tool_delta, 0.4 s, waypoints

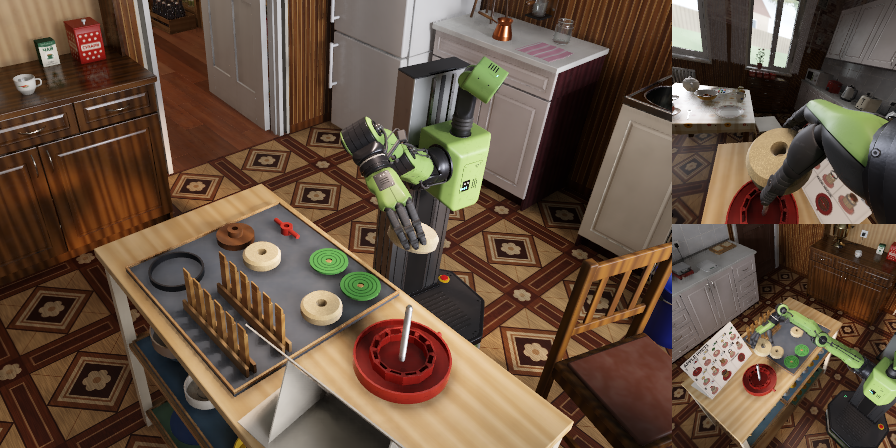R 183 732 981, 43 89 -17, 13 -25 -96, 96, tips 16 -13 123, 21 100 126, 3 101 126, -13 97 121. Base. Camera 1093, 2 59 80, 100 -3 0

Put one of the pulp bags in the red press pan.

R493504537502500501488t499521505i499491502m500493501r501496501 B500500500
